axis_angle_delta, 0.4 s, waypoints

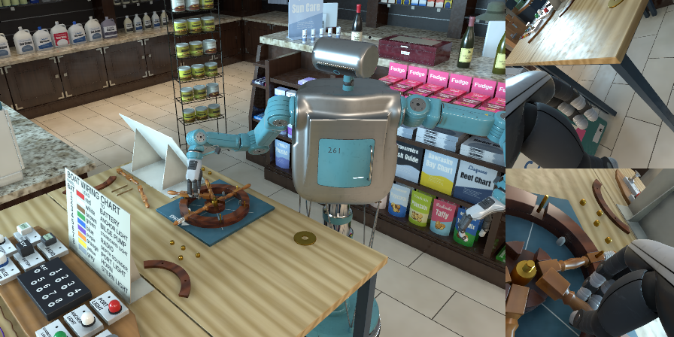R 100 -572 70, -1 1 -100, 99 -14 -1, 11, tips 15 33 124, 21 59 125, 4 59 125. L 400 380 117, 1 0 -100, -27 96 -1, 49, tips 16 -15 124, 22 -78 125, 4 -79 125. Base. Camera 1620 -204 991, -88 -8 -47, -8 100 -3

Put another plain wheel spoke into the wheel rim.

right position: 0.0 0.0 -1.0; rotation: 0.54 -0.48 -0.69 0.3; gripper: 0.0; thumb: -0.1 1.0 -0.3; index: -0.1 -0.6 -0.2; middle: 0.0 -0.5 -0.2
left gripper: 4.9; thumb: 0.0 0.0 0.0; index: 0.0 0.0 0.0; middle: 0.0 0.0 0.0
